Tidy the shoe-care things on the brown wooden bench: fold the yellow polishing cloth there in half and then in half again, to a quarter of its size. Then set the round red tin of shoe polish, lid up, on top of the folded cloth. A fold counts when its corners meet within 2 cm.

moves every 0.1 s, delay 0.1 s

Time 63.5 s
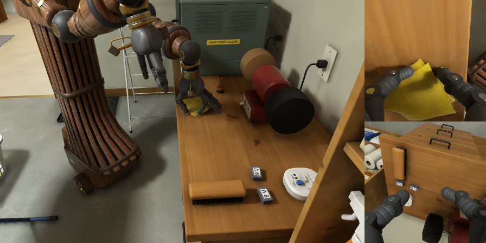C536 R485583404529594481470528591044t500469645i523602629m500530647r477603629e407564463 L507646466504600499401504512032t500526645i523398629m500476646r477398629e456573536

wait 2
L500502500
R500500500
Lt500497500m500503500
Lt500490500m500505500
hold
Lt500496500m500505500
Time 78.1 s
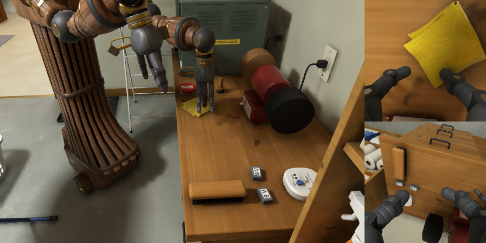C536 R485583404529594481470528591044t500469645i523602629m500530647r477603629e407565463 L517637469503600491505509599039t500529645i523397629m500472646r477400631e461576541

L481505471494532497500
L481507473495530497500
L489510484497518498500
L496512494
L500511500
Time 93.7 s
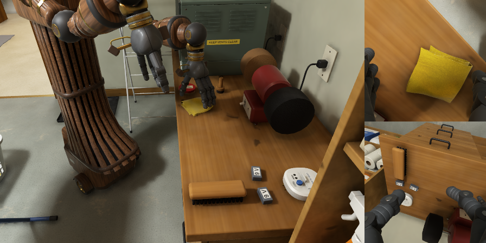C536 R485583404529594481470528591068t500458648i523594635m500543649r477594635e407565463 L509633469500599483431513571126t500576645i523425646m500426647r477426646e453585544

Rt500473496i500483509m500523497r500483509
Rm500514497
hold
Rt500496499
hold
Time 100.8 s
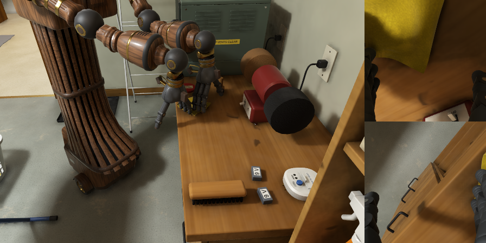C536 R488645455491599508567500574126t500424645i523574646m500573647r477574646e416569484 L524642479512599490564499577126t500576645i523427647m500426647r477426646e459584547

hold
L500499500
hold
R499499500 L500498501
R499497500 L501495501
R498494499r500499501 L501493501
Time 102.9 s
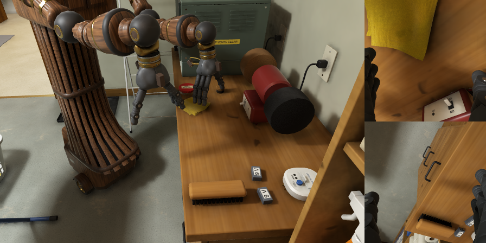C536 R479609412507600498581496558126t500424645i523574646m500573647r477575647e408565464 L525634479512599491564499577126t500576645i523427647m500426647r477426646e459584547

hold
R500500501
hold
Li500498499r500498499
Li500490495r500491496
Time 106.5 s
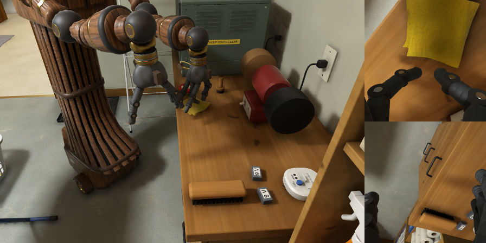C536 R479607410508600497581495558126t500424645i523574646m500573647r477575647e407565463 L513635468506600496568499573013t500520644i523400631m500489645r477401632e458575538

L498504498i500498498
L498504499i500498498
L499505500r500497498
L499506500i500497497
L500506500r500497497
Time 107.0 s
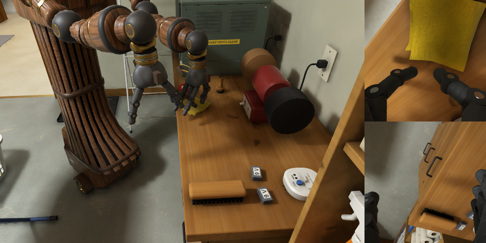C536 R479607410508600497581495558126t500424645i523574646m500573647r477575647e407565463 L512638467505600497569499572021t500520645i523399631m500482646r477399631e458574537

L500506500
L500505500r500499499
L500506500
L500505500
L500504501
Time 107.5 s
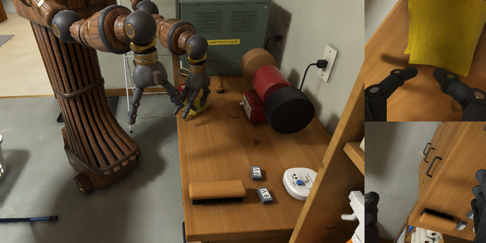C536 R479607410508600497581495558126t500424645i523574646m500573647r477575647e407565463 L512642467505600497569499572021t500520645i523399631m500482646r477397629e459573537

L500503501
L500502500
hold
hold
hold
L499502501501500499500
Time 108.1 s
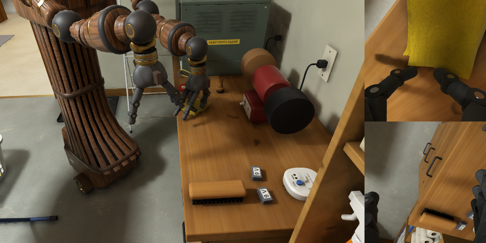C536 R479607410508600497581495558126t500424645i523574646m500573647r477575647e407565463 L512643467505600497569499572021t500520645i523399631m500482646r477397629e459573537

L499505501502500498500
L499505500
L499504500
L500504500
L500503500
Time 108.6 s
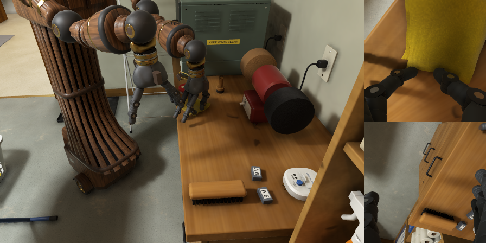C536 R479607410508600497581495558126t500424645i523574646m500573647r477575647e407565463 L512645467506600499569496572021t500520645i523399631m500482646r477397629e459572537

Lm500499501
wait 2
L501502501t500495500i500498498m500504501
L501502502
L502502503t500495500
L502502504t500494500m500505500
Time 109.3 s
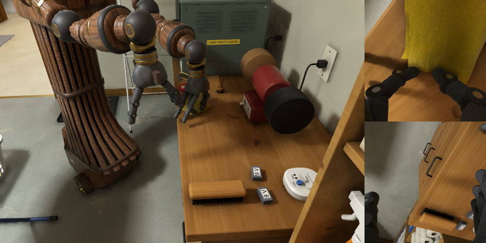C536 R479607410509600497581495558126t500424645i523574646m500573647r477575647e407565463 L512645467506600499569496572016t500518645i523400631m500484647r477397629e460571537

L502502504t500494500m500505500
L502502503t500494500m500505500
L502502503t500494500m500505500
L502502503t500494500m500506500
Lt500494499m500506499
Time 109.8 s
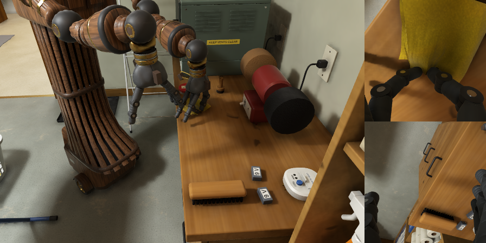C536 R479607410508600497581495558126t500424645i523574646m500573647r477575647e407565463 L513645468506600499569496572005t500511645i523400632m500488647r477397629e460572537

Lt500493499m500502499
Lt500493499
hold
Lt500498498m500509497r500501501
Lt500495497i500500499m500514495r500505504
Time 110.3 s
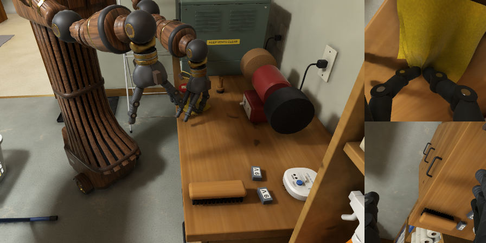C536 R479607410508600497581495558126t500424645i523574646m500573647r477575647e407565463 L514645469506600499569496572001t500505645i523400632m500487648r477397629e460572537

Lt500492496i500504503m500519493r500506505
Li500506505r500506505
Li500505504m500517493r500506505
Li500503502r500506505
Li500503502r500507505
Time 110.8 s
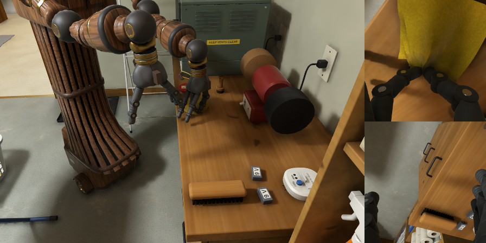C536 R479607410509600497581495558126t500424645i523574646m500573647r477575647e407565463 L514645469506600499569497572000t500506645i523408638m500489648r477405635e460572537

Lr500507504
L500500502i500503502r500505503
L500497502r500506503
L499494502r500507504
L498490503
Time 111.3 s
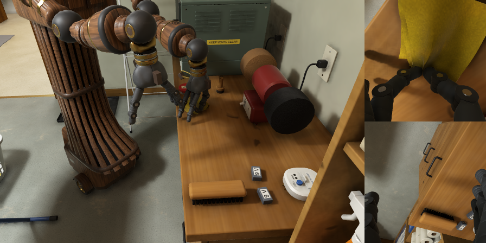C536 R479607410508600497581495558126t500424645i523574646m500573647r477575647e407565463 L514644469506600499569496572000t500506645i523412641m500489648r477415641e460573538

L498487505r500505502
L498487506r500503501
L498491504i500501500r500503501
hold
Li500502501
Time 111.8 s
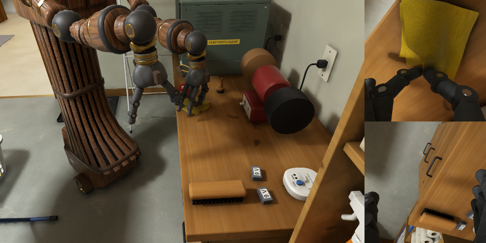C536 R479607410508600497581495558126t500424645i523574646m500573647r477575647e407565463 L513639471506600499569496572000t500506645i523414641m500489648r477421645e456578539

Li500504502
L500499499i500505502
L499498496501499502500
L497498493501499503500i500504502
L496498493501499502500i500504502
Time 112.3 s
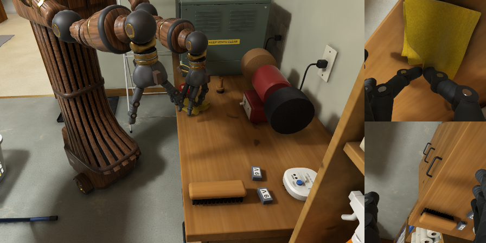C536 R479607410508600497581495558126t500424645i523574646m500573647r477575647e407565463 L512639470504600500568497573000t500506645i523419643m500489648r477422645e457576538

L495499493
L497500494
L498502497
L500504499
L501506502
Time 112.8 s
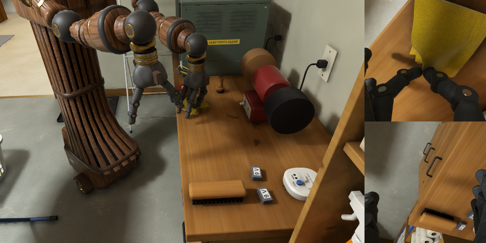C536 R479607410508600497581495558126t500424645i523574646m500573647r477575647e407565463 L511639467503600501568497573000t500506645i523422645m500489648r477422645e459570536

L503506504
L504506506
L505505507
L506505507
L505503505
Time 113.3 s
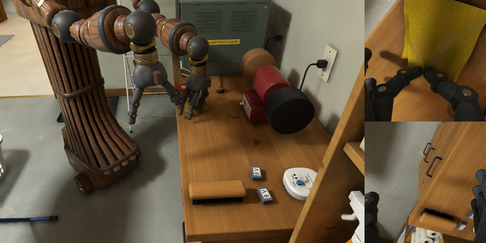C536 R479607410508600497581495558126t500424645i523574646m500573647r477575647e407565463 L513643470503600501568497573000t500506645i523422645m500489648r477422645e460572537

L503502504
hold
hold
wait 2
L499500499t500492496
Lt500497497i500494497m500511495r500494497
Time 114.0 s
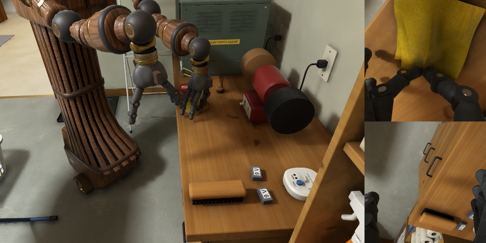C536 R479607410508600497581495558126t500424645i523574646m500573647r477575647e407565463 L514644471503600501568497573000t500506645i523422645m500489648r477422645e461572538

L498500498t500506499i500485491m500501497r500484491
L497501498t500512500i500482489m500494499r500482489
L498501498501500499500t500513501i500483489m500492500
L498501498i500487491r500489492
L498500498t500505500r500492494
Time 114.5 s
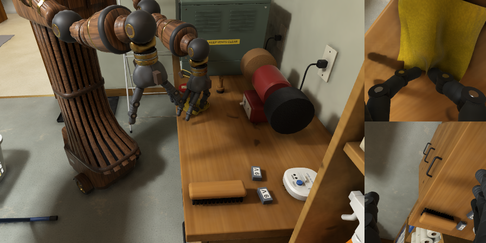C536 R479607410508600497581495558126t500424645i523574646m500573647r477575647e407565463 L513644470504600501568496573012t500515645i523405635m500485646r477405635e461571537

L498500498
L498500498
hold
hold
hold
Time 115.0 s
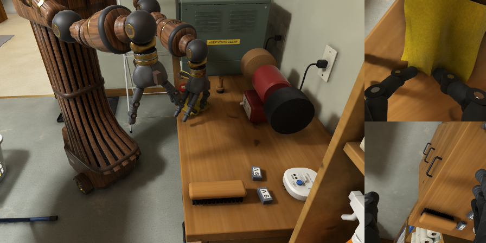C536 R479607410508600497581495558126t500424645i523574646m500573647r477575647e407565463 L512645469504600502568496573020t500520645i523399630m500482647r477397629e461569536

L500497500t500508500m500492500
L500494501
L500492502499500501500
L501491502
L502491503499500501500
L502492502
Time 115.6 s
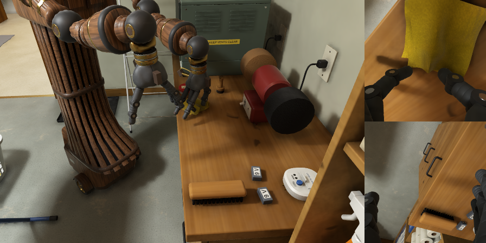C536 R479607410508600497581495558126t500424645i523574646m500573647r477575647e407565463 L513642469503600501568497573035t500527645i523399630m500474647r477397629e460572537

L501495502
L501497501
hold
hold
hold
L500505501499499501500t500498500m500504499
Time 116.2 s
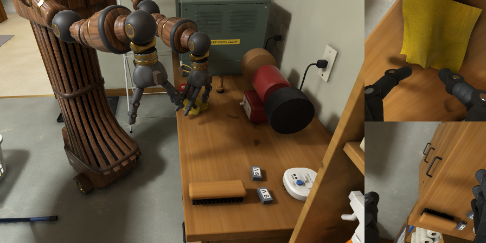C536 R479607410508600497581495558126t500424645i523574646m500573647r477575647e407565463 L513639470503600500568498573036t500528645i523399630m500474647r477397629e460573538

L500510501498498502500t500492498i500501501m500512497r500502502
L500512501t500496499i500499499m500505499r500501500
L500510500t500501500m500497501
L500507500t500503501i500498498r500498498
L500505500r500498498
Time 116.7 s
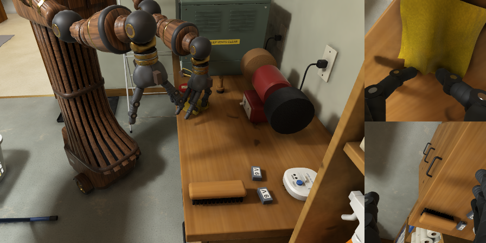C536 R479607410508600497581495558126t500424645i523574646m500573647r477575647e407565463 L514644470501600498567501574026t500524644i523399631m500480646r477401632e461572538

L500503500
L500502501i500497497r500496496
R500500500 Lr500496496
hold
hold
L500502502t500496500i500498498m500504500
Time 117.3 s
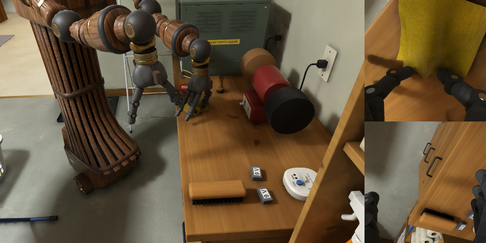C536 R479607410509600497581495558126t500424645i523574646m500573647r477575647e407565463 L514645470501600498567501574031t500525645i523399631m500476646r477401633e462572538

L501502503
L502502503t500496500m500505500
L502502503t500496500m500504500
L502502503t500496500m500504500
L502502503m500504500
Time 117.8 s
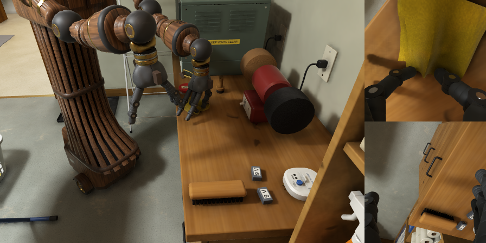C536 R479607410508600497581495558126t500424645i523574646m500573647r477575647e407565463 L514645471501600498567501574023t500521644i523400632m500480646r477402633e462572539

L502502504t500497500m500504500
L502502504t500497500m500504500
L502502503t500497501m500505500
L502502503t500497501
L502501503t500497501m500505500
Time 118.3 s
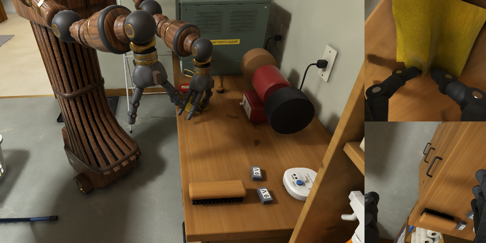C536 R479607410508600497581495558126t500424645i523574646m500573647r477575647e407565463 L515645472501600498567501574014t500516644i523400632m500484646r477402633e462573539

L501502503t500496500m500505500
Lt500496500m500505500
Lt500496500m500505500
Lt500496500m500506500
Lt500495500m500506499
Lt500495500m500507499
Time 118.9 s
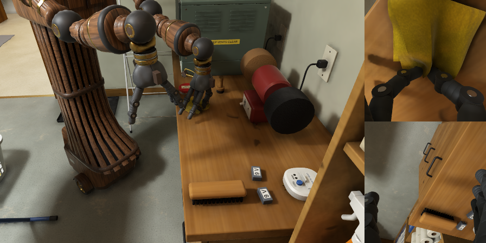C536 R479607410509600497581495558126t500424645i523574646m500573647r477575647e407565463 L516645473501600498567501574003t500511645i523400632m500490648r477402633e462573540

Lt500499500m500507499
Lt500496498i500498498m500507497r500496497
Lt500492496i500501500m500513494r500498499
L500502501t500489495i500504503m500517492r500503502
L500500502i500506504r500507506
L501497503i500505503r500507506
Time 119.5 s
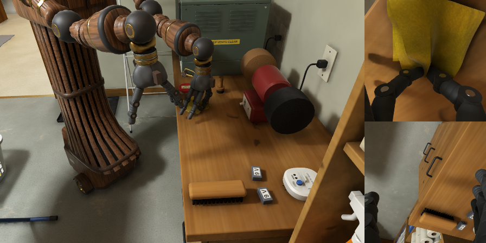C536 R479607410508600497581495558126t500424645i523574646m500573647r477575647e407565463 L516645473501600498567501574000t500510645i523406636m500492648r477404635e463573540

L499495503i500502502r500505503
L497493503t500490496
L494494503i500499499r500502501
L492497503
L491499504i500502501
